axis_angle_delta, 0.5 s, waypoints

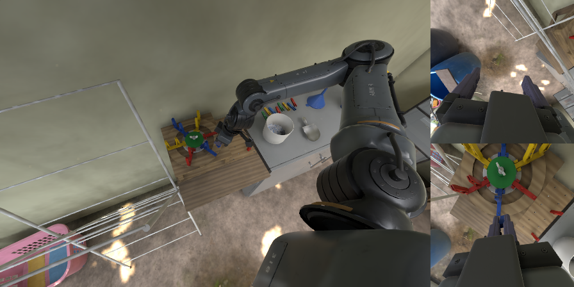R 386 -345 213, 33 8 -94, 22 -97 -1, 11. L 320 250 554, 0 0 -100, 0 -100 0, 94. Base. Head -55 62. Camera 197 -53 834, 27 -39 -88, -82 -58 0

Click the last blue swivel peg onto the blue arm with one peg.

right position: 0.4 0.3 -3.2; rotation: -0.03 -0.02 -1.00 14.4; gripper: 0.0
base: 0.0 0.0 0.0
